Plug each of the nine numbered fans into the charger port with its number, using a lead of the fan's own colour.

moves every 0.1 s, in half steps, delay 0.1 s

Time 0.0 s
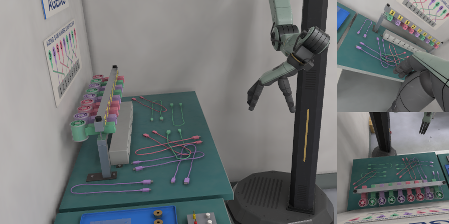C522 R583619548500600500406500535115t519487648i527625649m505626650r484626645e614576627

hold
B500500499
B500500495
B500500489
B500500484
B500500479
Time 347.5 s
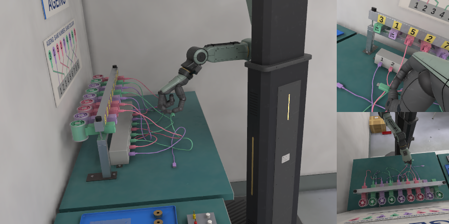C522 R494640594501595468400499494000t523546628i525565631m508554576r486551567e601583657

R489494470495530504500
R489494468493534503500
R485494465493536503500
R484494463494536502500
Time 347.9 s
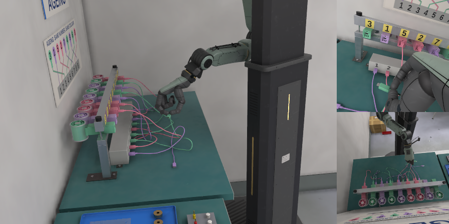C522 R491638587490593465402496518000t523546628i525565631m508554576r486551567e594584660

R481494460493540503500
R479494455491546504500
R475494450491552504500
R470496445491558504500
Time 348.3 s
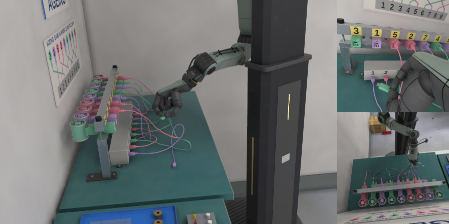C522 R487637578476591465412495547000t523546628i525565631m508554576r486551567e583587655

R468496444491560504500
R467498447493558505500
R466500449495554504500
R464500456499550503500
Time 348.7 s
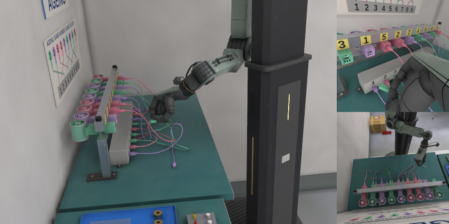C522 R479636567458587473441496581000t523546628i525565631m508554576r486551567e568587634

R464500461499546503500
R466502465498542501500
R468502470500536500500
R468502475502532499500
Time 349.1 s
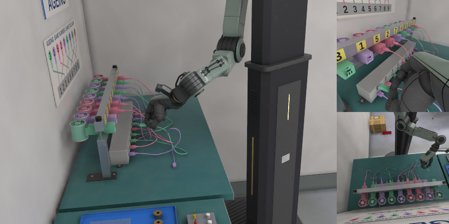C522 R471636559448585488473497596000t523546628i525565631m508554576r486551567e555580611

R463500479502528499500
R454498483499522498500
R451498488497514499500
R458496494497502499500
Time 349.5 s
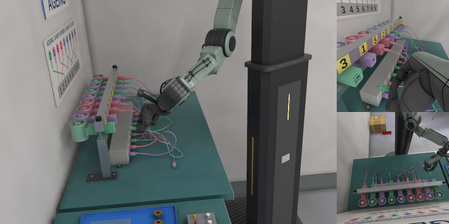C522 R463636554447585500494496600000t523546628i525565631m508554576r486551567e543569594

R472494501
Rt500506497
Rt500503498i501496498m500500499
Rm499500500
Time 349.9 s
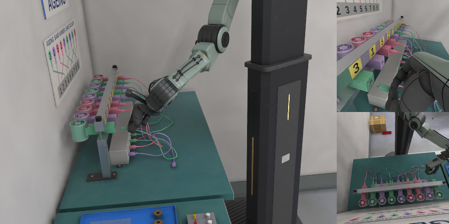C522 R456636554447585500495497600000t523546628i525565631m508554576r486551567e538565591

Rm500500501r500500501
hold
hold
hold
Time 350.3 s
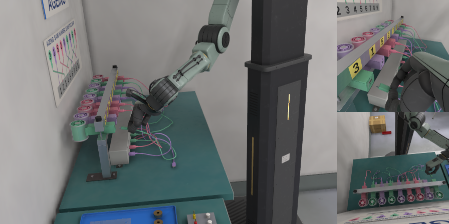C522 R456636553447585500495497600000t523546628i525565631m508554577r486551568e538565591

R499500503
R497500503 B498500500
R494500507 B496500500
R493500509 B494500500
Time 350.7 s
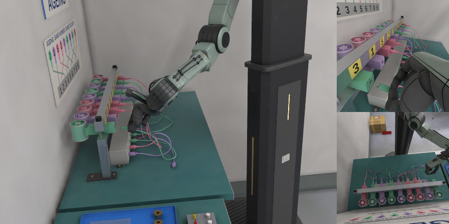C522 R456636554447585500495497600000t523546628i525565631m508554577r486551568e538565591

R493500514 B492500500
R492500516 B490500500
R489500520 B488500500
R487500521 B487500500
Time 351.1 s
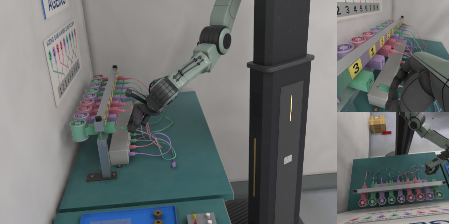C522 R456636554448585500495497600000t523546628i525565631m508554577r486551568e540567590

R485498521 B486500500
R484500524 B485500499
R485500526 B485500499
R485500526 B485500500
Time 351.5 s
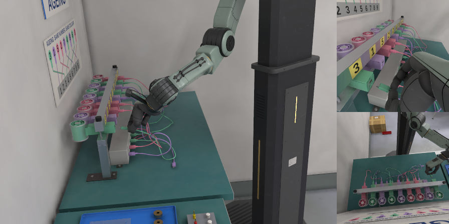C522 R456636554448585500495497600000t523546628i525565631m508554577r486551568e543568588

R483498527 B484500500
R483500527 B484500500
R485500526500500500500 B485500500
R486500523 B486500500
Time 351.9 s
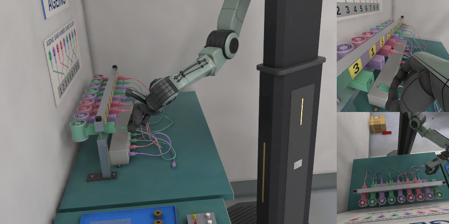C522 R456636554448585500495497600000t523546628i525565631m508554577r486551568e546570587

R487500521 B487500500
R488500518 B489500500
R489498515 B490500500
R493500514 B492500500
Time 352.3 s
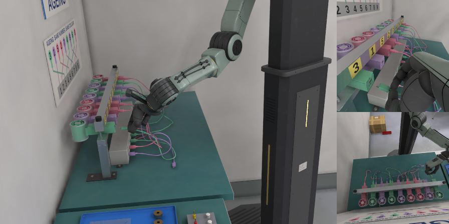C522 R456636553448585500495497600000t523546628i525565631m508554577r486551568e549571585

R494500511 B494500500
R497500508 B496500500
R498500505
hold
